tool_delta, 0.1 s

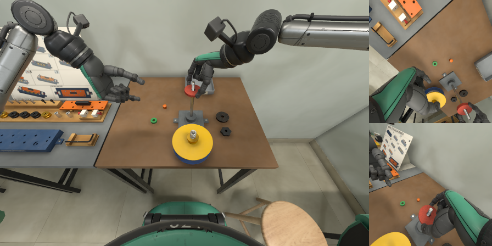R 30 269 343, -34 93 -17, -42 1 91, 33, tips 16 14 124, 15 80 125, 7 44 66, -10 42 59, -22 41 53. L -144 255 314, 91 42 1, 42 -91 1, 35, tips 15 -12 125, 15 -81 126, 6 -44 74, -10 -40 66, -22 -39 60. Base. Head 0 45. Camera 1268, 0 80 60, 100 0 0

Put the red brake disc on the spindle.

R489501527500500500485t500506499i500494500m500500500r500499501l500500500 L500500500t499499500i500500500m500500500r500500500l500500500 B500500500 E500500
